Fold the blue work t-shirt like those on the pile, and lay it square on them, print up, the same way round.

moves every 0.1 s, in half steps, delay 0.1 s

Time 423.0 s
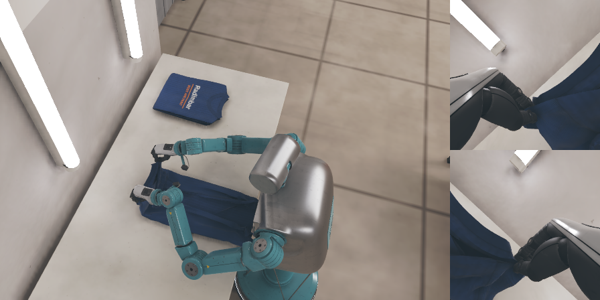C556 R445904508464593508410463521000t514536624i522548625m506550626e535908533 L429904458465593512588537470000t515464625i522451625m503454624e493907388

B448501501
B442501501
B438501500
B436501500
B436501501
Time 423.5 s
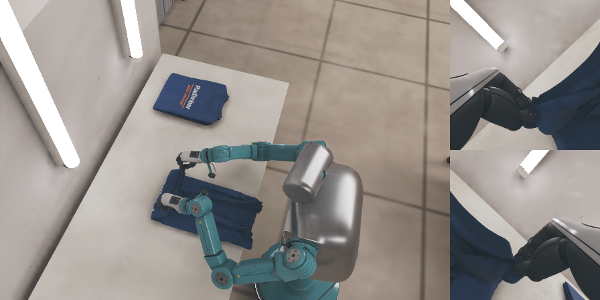C556 R476904498463593508410463521000t514536624i522548625m506550626e566908524 L460904448465593512588537470000t515464625i522451625m503454624e524907378

B437501501
B441501500
B447501500
B454501500
B463501500
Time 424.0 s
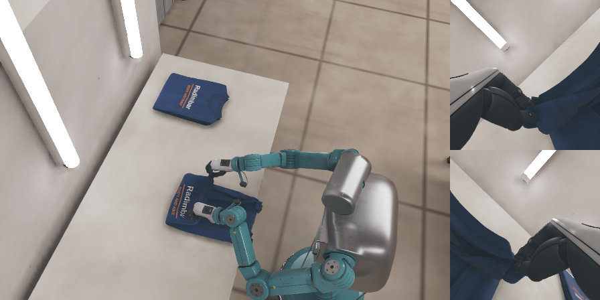C556 R506904489463593508410462520000t514536624i522548625m506550626e596908515 L491903439465593512588537470000t515464625i522451625m503454624e555907369

B473501500
B484500501
hold
hold
hold
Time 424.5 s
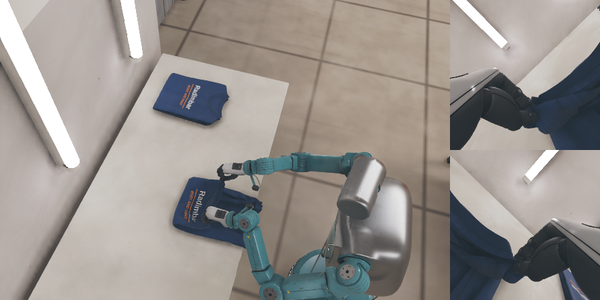C556 R513904486463593508410462520000t514536624i522548625m506550626e603908512 L498904436465593512588537470000t515464625i522451625m503454624e562907367

hold
L503498499
hold
hold
hold
R511500496501500503500 L511500496501500503500
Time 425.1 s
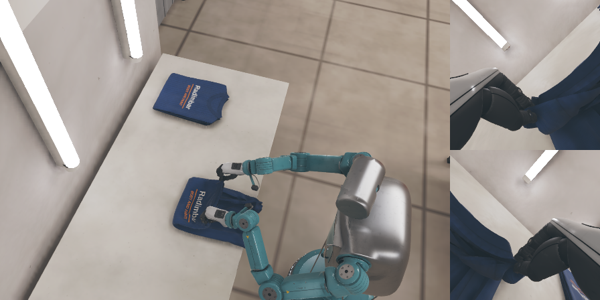C556 R513904486463593508410463520000t514536624i522548625m506550626e603908512 L498904436465593512588537470000t515464625i522451625m503454624e562907367

R523500493501500507500 L524502492502500505500
R534502490502500510500 L537502487504500511500
R542506487504498511500 L545502486506502512500
R545508486503498512500 L547506485506502512500
R545508486503500512500 L547508485503502512500
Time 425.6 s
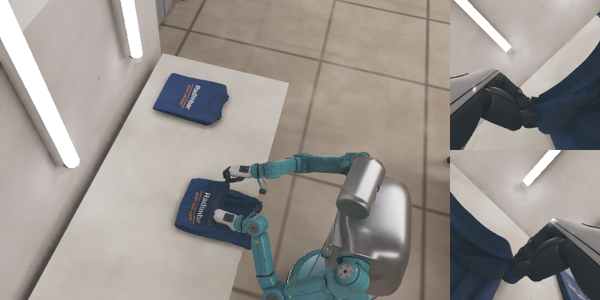C556 R522904483455589509413454519000t514536624i522548625m506550626e610915514 L507904433457589515584546471000t515464625i522451625m503454624e567913360

R543508485503500512500 L547510485503500512500
R543510485503498512500 L545510484506500512500
R543510485503498512500 L545510484506502512500
R543510485503500512500e536522508 L545510484505502513500e528520465
R543512485503500512500e538520509 L545514484503502512500
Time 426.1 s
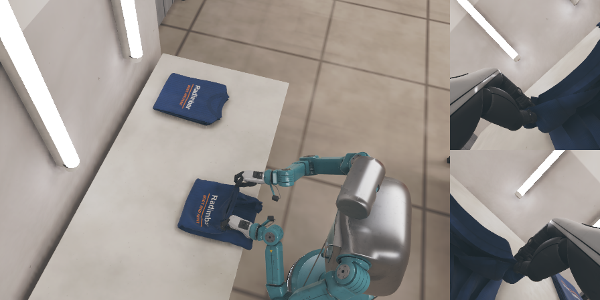C556 R533907479444582511419443517000t514536624i522549625m506550626e620922516 L520906429447582520577557472000t515464625i522451625m503454624e575921352

R543514485503498512500 L543516485503502512500
R542518487503496512500 L545518486506502512500
R542520487503496512500 L545518484506502512500
R542522487503498512500 L543522485505502513500
R540524486502498514500 L540524486505502513500
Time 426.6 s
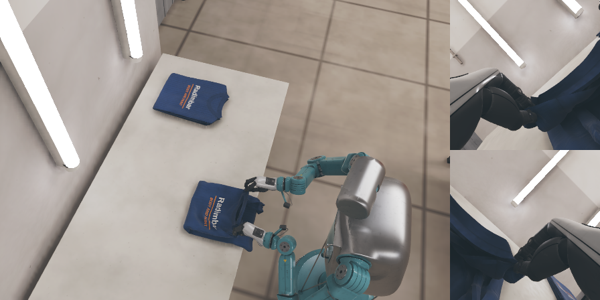C556 R544911476435575512427433514000t514536624i522549625m506550626e633928518 L531911425438574524570567473000t515464625i522451625m503454624e586926342

R539526488502498514500e554516508 L540526486505502513500
R537526489502498514500e552512507 L540526486505502513500
R535530488504500515500e554512504 L537530487505500513500
R532532489505500513500e554512499 L534532490506500512500
R526530492502500510500e545508499 L527530491504500511500
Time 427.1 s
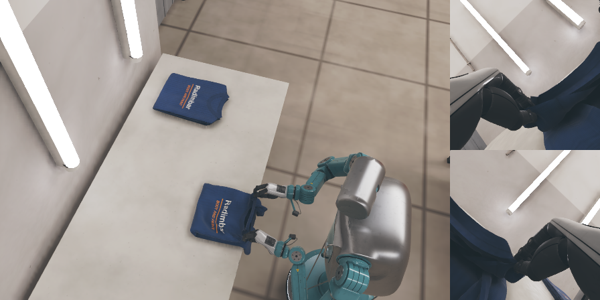C556 R554918473425565513436424511000t513537624i522549625m506550626e647931519 L541918422430565528561576476000t515464625i522451625m503454624e600930333

R519524493500500509500 L519524493505500509500
R511514496 L511514496
hold
hold
L500500500
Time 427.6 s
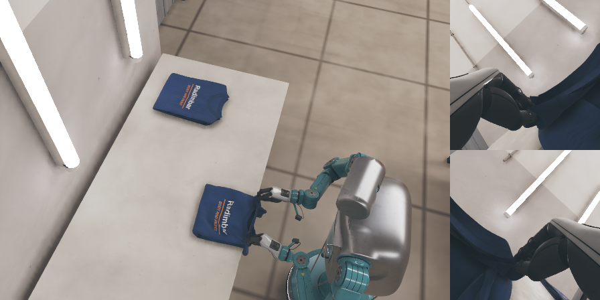C556 R556921472422562513439421511000t513537624i522549625m506550626e652932519 L544921421427562529557579477000t515464625i522451625m503454624e605930331

hold
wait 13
R498498499 L497498501
R490490502 L490492502
R481482507 L481482507
R471472510 L471472510498500499500e464494516
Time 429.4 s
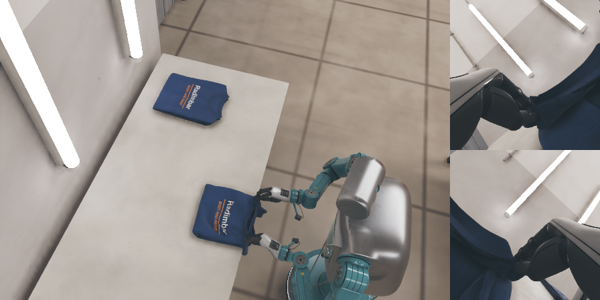C556 R555920472422562513439421511000t513537624i522548625m506550626e651932519 L543920421427562529557579477000t515464625i522451625m503454624e604930331

R462466510501500498500 L463466511e455492520
R459462511 L459462511e456492523
R459462511 L459462511e457490526
R461460512500500500500 L461462512501498498500e457488526
R461462512 L461462512
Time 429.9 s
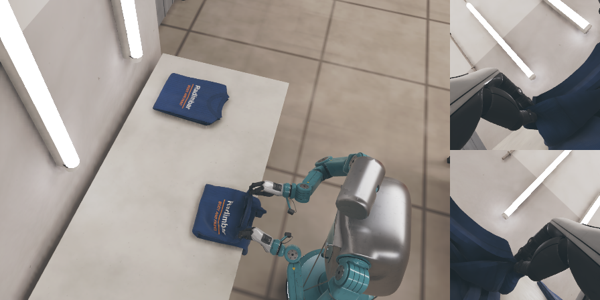C556 R545911475423562514439422511000t513537624i522548625m506550626e637929519 L532911425427563529558578477000t515464625i522451625m503454624e591928338

R460462514499502497500 L461462512498500499500
R459460511 L459462511498500499500
R459460511 L461460512
R461462512 L461460512
R461460512500500500500e458472504 L461460512500498500500
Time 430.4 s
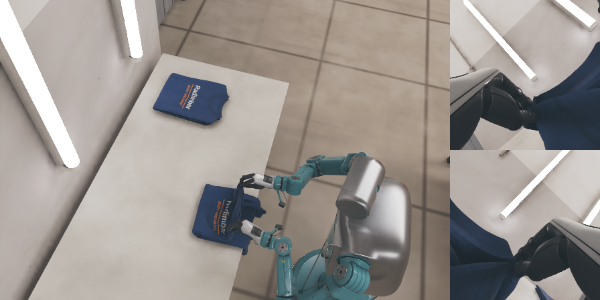C556 R534900478424564514437423512000t513537624i522548625m506550626e625924518 L522900428428564528559577477000t515464625i522451625m503454624e580923345

R462460510501500498500e456470503 L461462512
R461460512e460472501 L461460512
R461460512e463472498 L462460510
R462458510499500502500e466472497 L462458510
R463458511e466470497 L462456510
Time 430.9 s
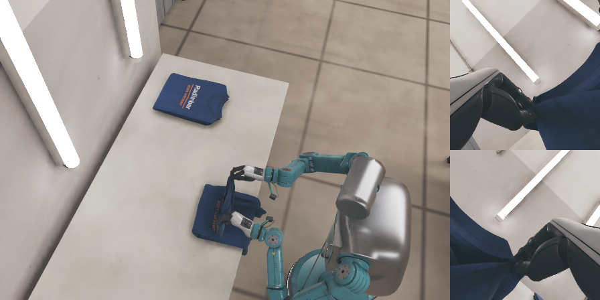C556 R523889481425564514437423511000t513537624i522548625m506550626e615916518 L511890431428564527560577477000t515464625i522451625m503454624e571916352

R463456511501500503500e468470498 L463456511
R464454509e468468498 L463456511
R464454509 L464454509501500503500
R463456511 L464454509
R463456511501500503500 L463456511
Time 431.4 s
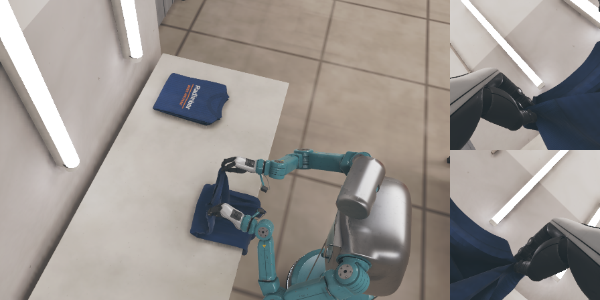C556 R513877484424563515438423511000t513537624i522548625m506550626e606907517 L501878434427563527559578478000t515464625i522451625m503454624e564908358

R462456510 L462458510
R462460510 L463458511501500503500
R462462510499500502500 L462460510e480464515
R461466512 L460466510
R459468511501500503500 L459468511
